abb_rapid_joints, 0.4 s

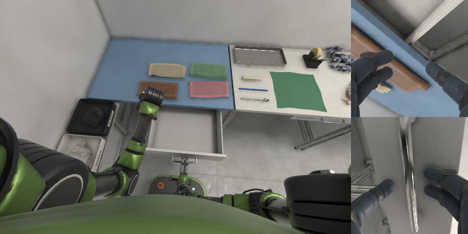R joints -92 -19 80 -42 -69 110, 279 -28 712, 98 0 -19, 19 0 98, 35, tips 0 -27 145, 12 26 147, -12 25 146. L joints -13 1 110 -32 -110 -45, 527 187 885, 50 -3 -86, -50 81 -32, 40, tips 0 29 145, 12 -28 147, -12 -28 146. Torso joints 647. Base. Head 6 63. Camera 95 6 1633, 45 5 -89, 10 -99 0
T_ROB_R: MoveAbsJ [-92.2,-19.2,80.3,-42.3,-69.2,110.4], vmax, fine, tool0;
T_ROB_R: g_MoveTo 35.3;
T_ROB_R: Set_thumb [0.0,-27.0,145.3];
T_ROB_R: Set_index [11.5,25.5,146.6];
T_ROB_R: Set_middle [-11.5,25.4,146.3];
T_ROB_L: MoveAbsJ [-13.0,0.9,109.8,-32.2,-110.5,-44.6], vmax, fine, tool0;
T_ROB_L: g_MoveTo 39.9;
T_ROB_L: Set_thumb [0.0,29.0,145.3];
T_ROB_L: Set_index [11.5,-27.9,146.8];
T_ROB_L: Set_middle [-11.5,-28.0,146.4];
Set_torso [647.0];
Set_base [0.0,0.0,0.0];
Set_head [5.8,63.0];

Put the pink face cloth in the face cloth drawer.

T_ROB_R: MoveAbsJ [-99.4,-19.9,82.7,-38.7,-74.0,114.0], vmax, fine, tool0;
T_ROB_R: g_MoveTo 35.4;
T_ROB_R: Set_thumb [0.0,-27.0,145.9];
T_ROB_R: Set_index [11.5,25.9,146.7];
T_ROB_R: Set_middle [-11.5,25.1,146.1];
T_ROB_L: MoveAbsJ [-11.5,-2.1,111.4,-23.0,-108.9,-24.5], vmax, fine, tool0;
T_ROB_L: Set_thumb [0.0,29.7,145.6];
T_ROB_L: Set_index [11.5,-28.7,147.0];
T_ROB_L: Set_middle [-11.5,-28.6,146.6];
Set_base [-0.2,0.0,0.0];
Set_head [5.9,63.0];
